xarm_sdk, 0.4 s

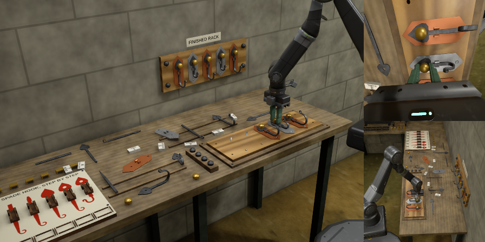R 469 165 848, 0 0 -100, -99 16 0, 24. Base. Camera -402 1426 1572, 69 -58 -43, -66 -75 -5
arm.set_servo_cartesian([469.3, 164.9, 847.6, 180.0, 0.1, -99.3])
arm.set_gripper_position(188)
base.move(0.0, 0.0, 0.0)

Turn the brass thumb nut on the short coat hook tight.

arm.set_servo_cartesian([469.2, 164.9, 848.0, 180.0, 0.0, -155.0])
arm.set_gripper_position(165)
